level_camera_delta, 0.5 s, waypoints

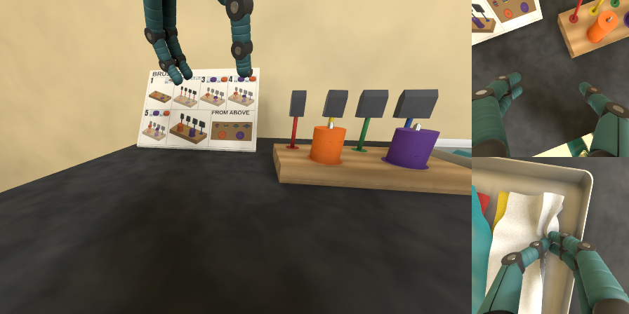R 732 130 247, 37 93 4, 8 1 -100, 0, tips 0 -8 146, 12 5 147, -12 5 148. L -38 -40 239, 21 91 36, 85 1 -53, 92, tips 0 55 145, 12 -54 147, -12 -54 147. Base. Head 0 20. Camera 159, 0 34 94, 100 0 0

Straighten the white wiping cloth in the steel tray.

R500496502500501500514t500492499i500512500m500512499 L501501500500500500501t500500500i500500500m500500500 B500500500
